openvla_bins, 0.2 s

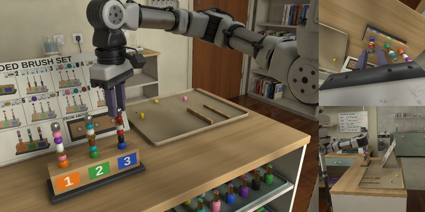R -106 7 624, 3 91 41, -42 39 -82, 27. Base. Camera 426, -3 -92 -39

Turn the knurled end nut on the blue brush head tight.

128 128 128 125 51 93 63 128 128 128
